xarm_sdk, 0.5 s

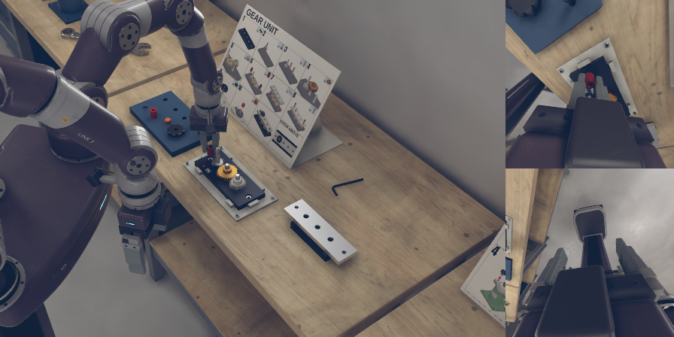R 285 -26 337, 0 0 -100, 0 -100 0, 94. L 213 551 65, 0 0 -100, 98 18 0, 19. Base. Camera 659 -737 1256, -18 71 -68, 97 25 0
right.set_servo_cartesian([285.0, -25.7, 336.8, 179.9, 0.1, 0.0])
right.set_gripper_position(850)
left.set_servo_cartesian([212.8, 551.2, 65.3, -180.0, -0.2, 100.2])
left.set_gripper_position(169)
base.move(0.0, 0.0, 0.0)

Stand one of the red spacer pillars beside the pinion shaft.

right.set_servo_cartesian([285.1, -25.9, 336.8, 179.9, 0.1, 0.0])
left.set_servo_cartesian([209.8, 550.8, 49.7, -180.4, -0.1, 100.2])
left.set_gripper_position(4)
base.move(-0.1, -0.1, 0.0)
